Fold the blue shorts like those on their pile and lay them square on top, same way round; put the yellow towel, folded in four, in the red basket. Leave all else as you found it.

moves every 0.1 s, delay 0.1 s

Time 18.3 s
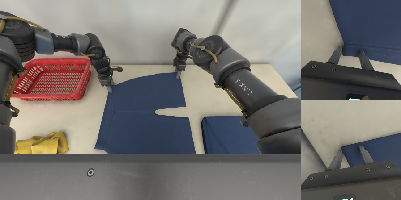C558 R546646397500600500501500400053e552560333 L437646366500600500501500400052e403542328 E500558

hold
hold
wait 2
R500501498500500500484 L500502497500500500490
R500501495 L500502495500500500490
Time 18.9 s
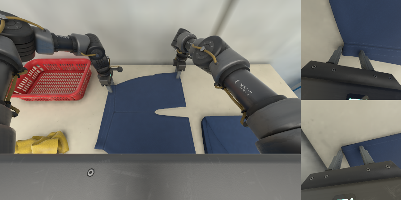C558 R546646397500600500501500400052e552559333 L437646366500600500501500400052e403542328 E500558

L500502495501500500490
L500502498501500500490
R500501500500500500497 L500502500500500500492
R500501501500500500490
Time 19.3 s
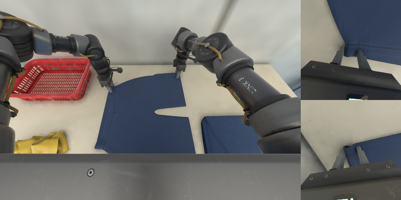C558 R546646396500600500501500400034e554558334 L437646365500600500501500400035e402542328 E500558

R500501501
R500501501501500500509
hold
hold
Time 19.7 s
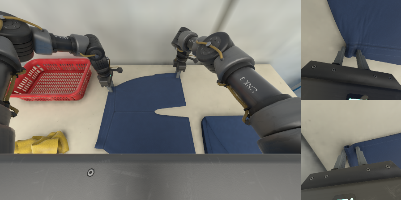C558 R546646396500600500501500400036e555557334 L437646365500600500501500400035e402542328 E500558

hold
R500502498500500500490 L500502498501500500490
R500501495500500500490 L500502495501500500490
R500501496500500500490 L500502495500500500490
R500501498500500500490 L499502498500500500490
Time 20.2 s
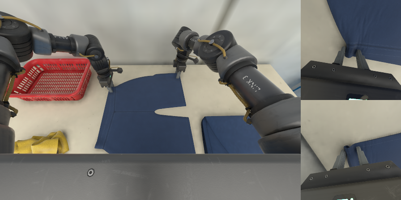C558 R546646395500600500501500400026e557556335 L437646363500600500501500400025e401541328 E500558

R500502500
hold
hold
hold
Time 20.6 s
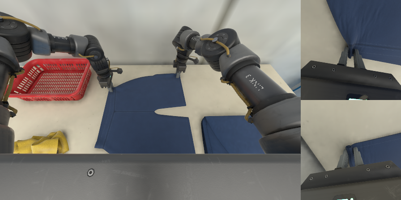C558 R546646394500600500501500400018e557556335 L437646363500600500501500400019e401541328 E500558

R500501499500500500491 L499502499500500500491
R500501497500500500491 L499502497500500500491
R500502498500500500494 L499502497500500500495
R501502499500500500494 L499502498500500501495
